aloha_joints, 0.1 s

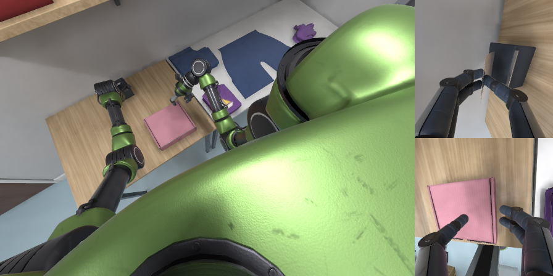R joints 7 7 112 58 -105 103, 518 -151 961, 17 24 -96, 0 -97 -24, 55, tips 0 -36 145, 12 36 147, -12 35 147. L joints -10 34 64 -5 -73 12, 830 120 951, 91 2 -42, -42 -1 -91, 0, tips 0 5 145, 12 -7 146, -12 -7 146. Torso joints 653. Base. Camera 78 -30 1629, 26 -18 -95, -56 -83 0
[-0.182, 0.586, 1.115, -0.092, -1.268, 0.217, 0.00, 0.000, 0.005, 0.145, 0.012, -0.007, 0.146, -0.012, -0.007, 0.146, 0.131, 0.120, 1.954, 1.006, -1.829, 1.802, 0.43, 0.000, -0.036, 0.145, 0.012, 0.036, 0.147, -0.012, 0.035, 0.147, 0.653, 0.000, 0.000, 0.000]

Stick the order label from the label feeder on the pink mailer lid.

[-0.182, 0.583, 1.133, -0.092, -1.282, 0.217, 0.00, 0.000, -0.006, 0.139, 0.012, 0.002, 0.142, -0.012, 0.002, 0.141, 0.131, 0.120, 1.954, 1.006, -1.829, 1.802, 0.44, 0.000, -0.036, 0.145, 0.012, 0.036, 0.147, -0.012, 0.035, 0.147, 0.653, 0.000, 0.000, 0.000]
